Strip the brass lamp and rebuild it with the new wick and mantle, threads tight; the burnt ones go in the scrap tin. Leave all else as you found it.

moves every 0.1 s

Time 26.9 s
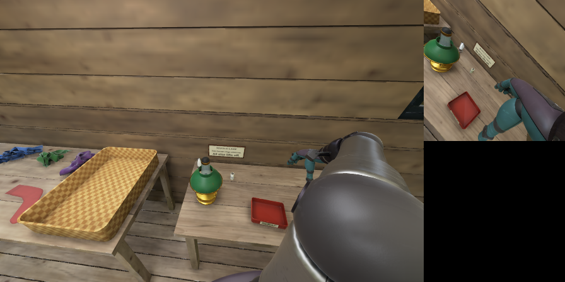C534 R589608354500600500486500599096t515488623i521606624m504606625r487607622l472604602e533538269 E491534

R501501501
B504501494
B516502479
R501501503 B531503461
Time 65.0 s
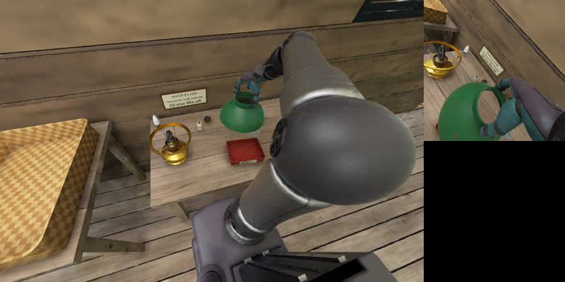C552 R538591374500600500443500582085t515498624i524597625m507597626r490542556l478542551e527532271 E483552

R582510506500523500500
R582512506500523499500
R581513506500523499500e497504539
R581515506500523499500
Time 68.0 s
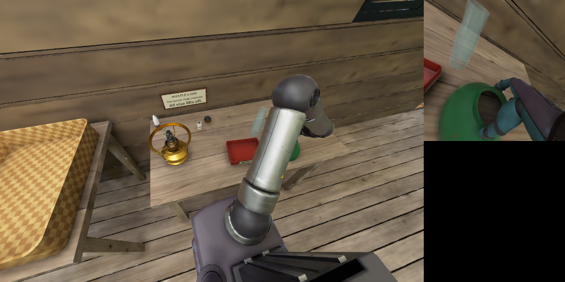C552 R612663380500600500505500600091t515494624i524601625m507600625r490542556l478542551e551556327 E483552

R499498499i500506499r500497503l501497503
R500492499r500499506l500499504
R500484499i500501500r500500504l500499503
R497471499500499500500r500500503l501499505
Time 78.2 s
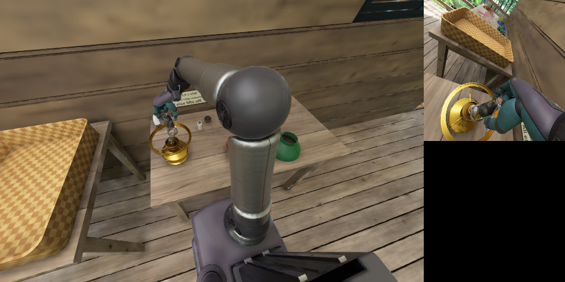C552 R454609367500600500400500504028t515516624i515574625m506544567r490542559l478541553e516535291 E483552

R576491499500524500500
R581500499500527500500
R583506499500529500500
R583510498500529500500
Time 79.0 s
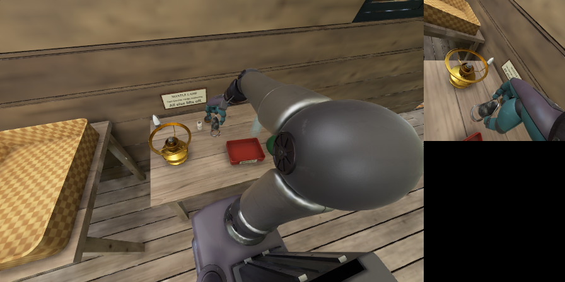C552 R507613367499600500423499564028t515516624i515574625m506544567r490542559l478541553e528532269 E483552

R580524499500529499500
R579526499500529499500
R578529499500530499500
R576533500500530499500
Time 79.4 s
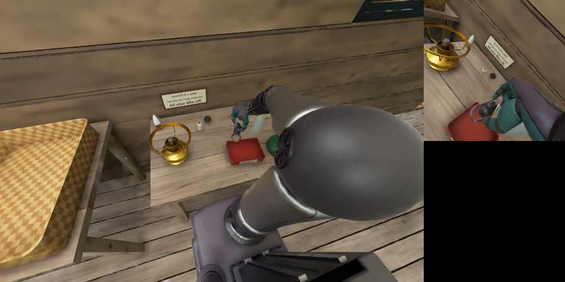C552 R534622366500600500449500586028t515516624i515574625m506544567r490542559l478541553e528533269 E483552

R575537500500530500500
R569541500500526500500
R560546499500521499500
R544545499500514499500t499506499i502493499e499506552
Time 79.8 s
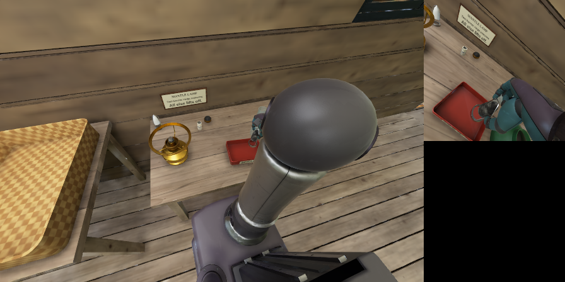C552 R557635366499600500478500598028t515516624i515574625m506544567r490542559l478541553e527533281 E483552

R526540499500508499500
R512528499
R504515499
hold
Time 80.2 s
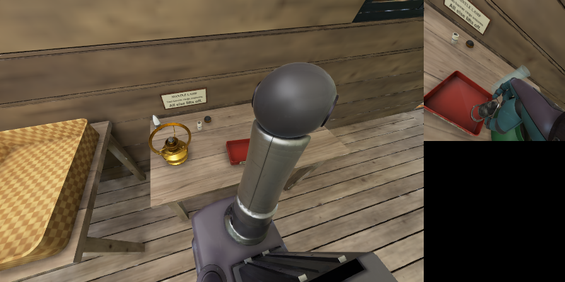C552 R564647366500600500485500599028t514516624i516573626m506544567r490542559l478541553e527535293 E483552

hold
hold
Rt502507500i500494499
hold
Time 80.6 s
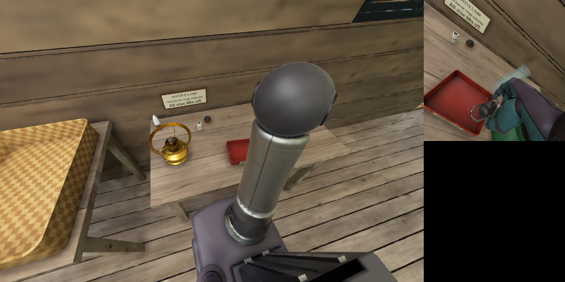C552 R564647366500600500485500599028t514516624i516573625m506544567r490542559l478541553e527535293 E483552

R499500500
R498500500
hold
hold
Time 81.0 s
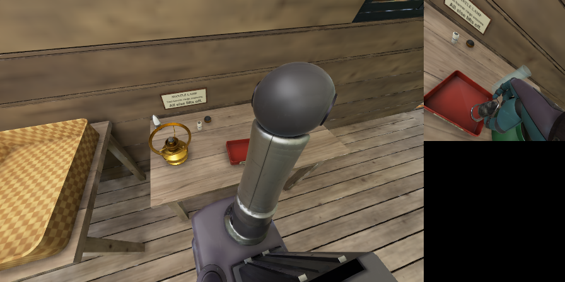C552 R563647366500600500485500599028t515516625i516573625m506544567r490542559l478541553e527535293 E483552

hold
hold
R500509497
R500520496
R500531495
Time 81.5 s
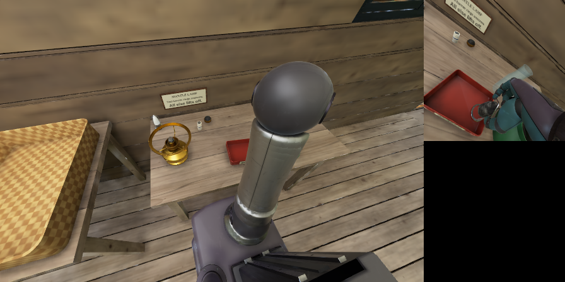C552 R563650366500600500485500599028t515516625i516573625m506544567r490542559l478541553e528536295 E483552

R501535497
R501531498
R501522499
R500512499
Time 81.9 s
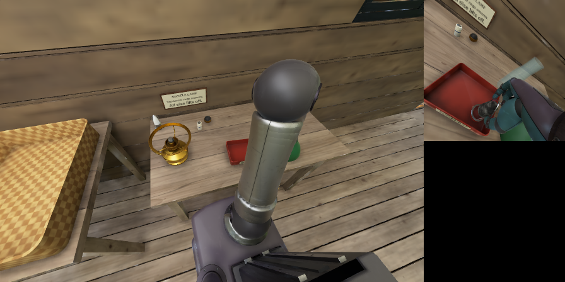C552 R563660365500600500485500599028t515516625i515573625m506544567r490542559l478541553e530539304 E483552

hold
hold
hold
Rt501505499i500495499
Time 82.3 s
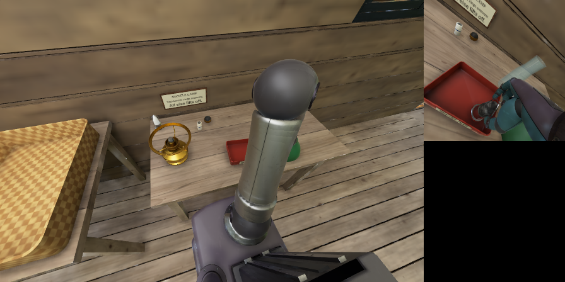C552 R563661365500600500485500599028t515516625i515573625m506544567r490542559l478541553e530539306 E483552

Rt500502500i500498500
R500500499500499500500t500499500i500501500
R501499499t500497500i500503500
R501494499t500495500i500505500
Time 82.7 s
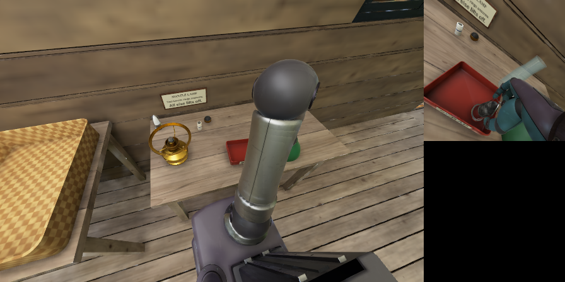C552 R563661365500600500484500599032t515513624i515576625m506544567r490542559l478541553e531539306 E483552

R501486499t500490500i500512500m500499503r500500502l500499502
R500473500t500494500i500510500m500499505l500499504
R498463500m500500506
R490456500500499500500m500500504r500500502l501499504
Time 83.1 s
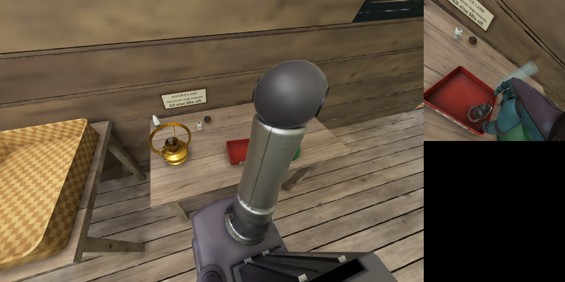C552 R563652365500600500484500599044t515506624i515587625m506544572r490542561l478540557e529537299 E483552

R479454499500498500500
R461455499500495500500m500500501r500500502
R445458499500493500500r500500502
R433463500500490500500
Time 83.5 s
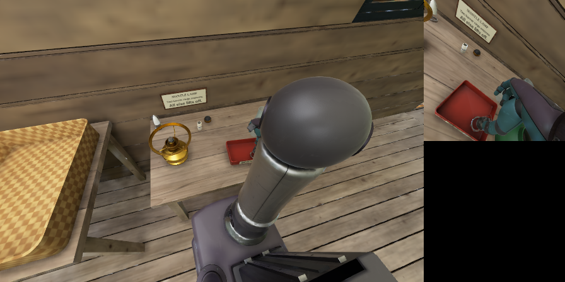C552 R549638365500600500478500598044t515506624i515587625m506544574r490541564l479539559e526533280 E483552

R427468500500489500500r500500502
R424473500500489500500r500499501
R423477500500489500500r500499501
R422480500500489501500r500499501
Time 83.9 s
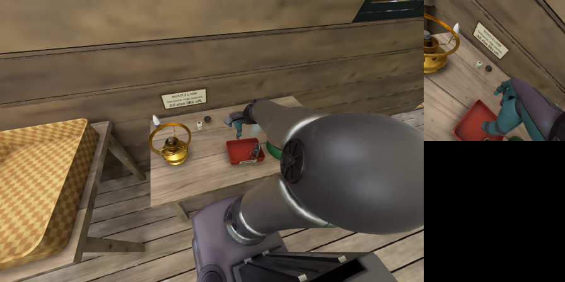C552 R524629366501600500465500594044t515506624i515587625m506544574r490540565l479539559e529533266 E483552

R421483500500489501500
R420486500500489501500
R419488500500489501500
R419491500500489501500
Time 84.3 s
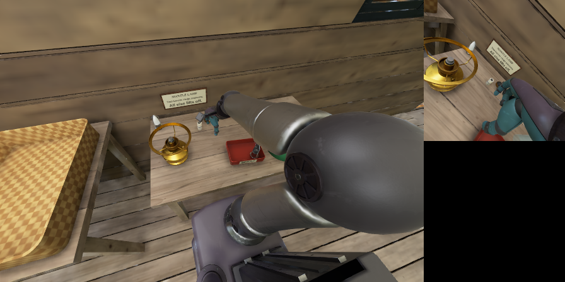C552 R497624366500600500453500588044t515506624i515587625m506544574r490540566l479539559e530533266 E483552

R419493500500489501500
R419497500500489500500
R419501500500489500500
R420507500500489501500
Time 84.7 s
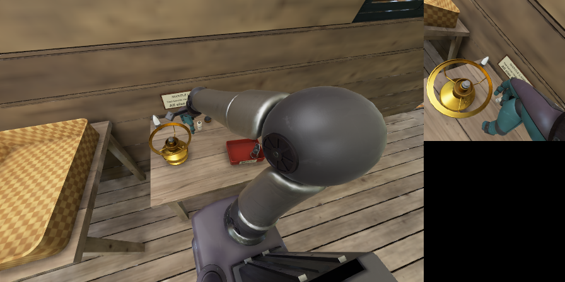C552 R469623367501600500442501582044t515506624i515587625m506544574r490540566l479539559e526532275 E483552

R424513500500490501500
R438522500500492501500
R454529499500495501500
R475530499
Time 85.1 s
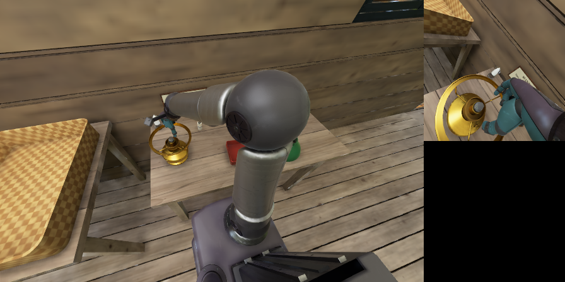C552 R449631367501600500435501576044t515506624i515587625m506544574r490540566l479539559e517534287 E483552

R489527499
R498518499
hold
hold
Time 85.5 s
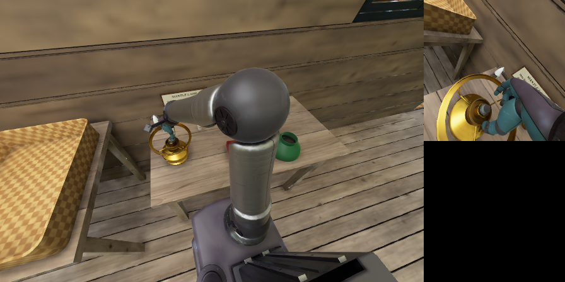C552 R447637367500600500435500576044t515506624i515587625m506544574r490540566l479539559e513536291 E483552

hold
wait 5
R503499499
hold
hold
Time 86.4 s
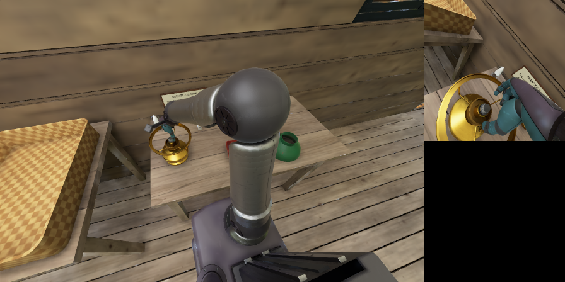C552 R447637367500600500435500576044t515506624i515587625m506544574r490540566l479539559e513536291 E483552

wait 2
Ri500501500m500500501
Rt500496501i502506501m499501512
Rt500489500i505513500m498514535
Rt500485499i506515499m499537546
